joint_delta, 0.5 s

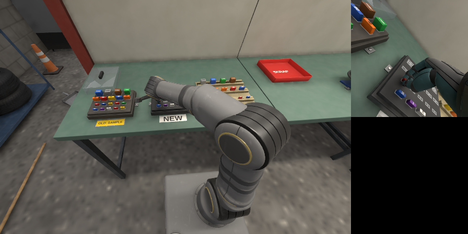R joints -4 6 29 108 -44 37 60, 487 196 48, 10 -2 -100, 100 0 10, 0, tips 12 35 103, 19 46 105, 5 46 105. Torso joints 403. Base. Camera 13 152 505, 62 -5 -78, -8 -100 0

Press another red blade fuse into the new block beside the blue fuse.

R503495501497518510483500t500499500i500502500m500502500 T499 B500500500
